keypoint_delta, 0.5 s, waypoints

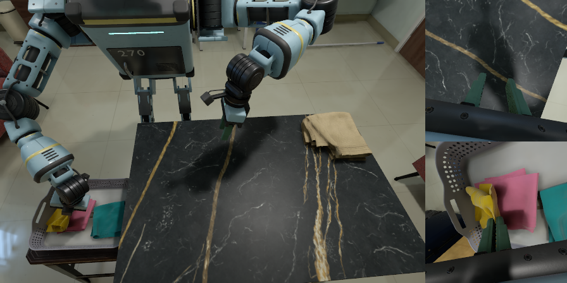R -538 850 282, -49 87 -4, 87 49 4, 3. L 42 544 430, -20 98 -10, -8 9 99, 36. Base. Camera 1471, 1 81 58, 100 -1 0

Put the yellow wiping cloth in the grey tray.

R524519501490493502497499502 B500500500
